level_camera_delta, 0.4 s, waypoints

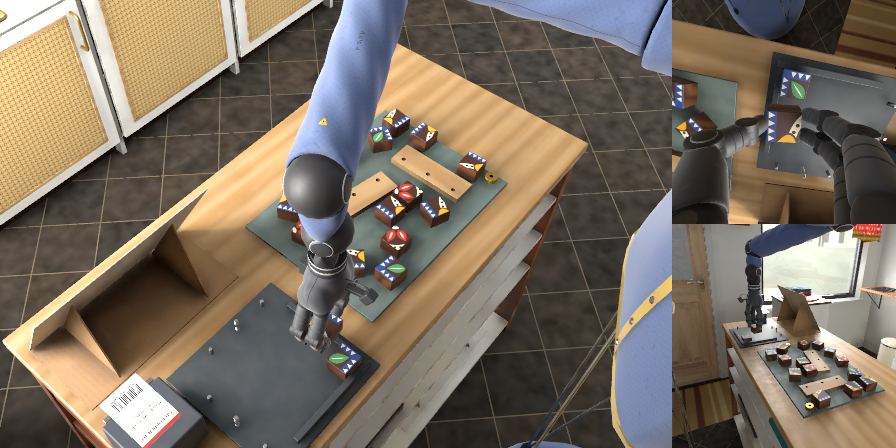R -6 1085 626, 0 100 1, -54 0 -84, 39, tips 0 -31 176, 15 30 178, -15 30 178. Base. Camera 1189, 1 79 61, 100 -1 0

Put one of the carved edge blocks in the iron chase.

R497515490499515501484t500516495i500485496m500488497 B500500500
